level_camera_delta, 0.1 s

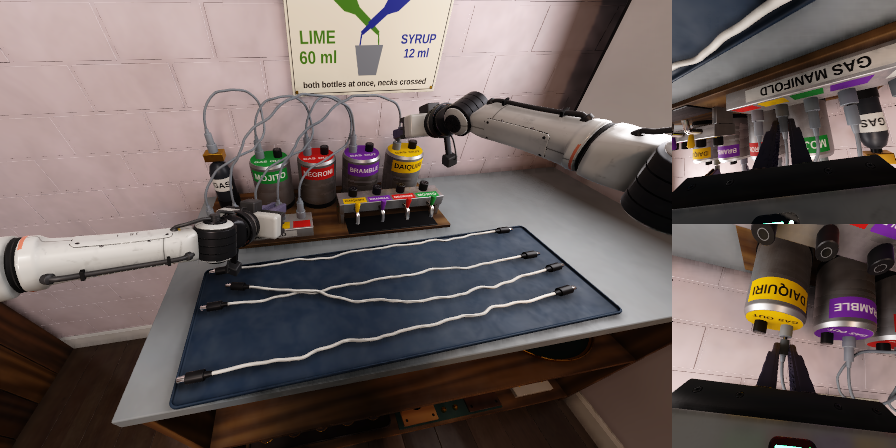R 187 256 710, -23 45 86, -97 0 -25, 16. L -153 384 522, 16 41 90, -98 0 18, 16. Base. Camera 472, 0 64 77, 100 0 0

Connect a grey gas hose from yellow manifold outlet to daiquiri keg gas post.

R501519500496500499485 L499530495492500501484 B500500500
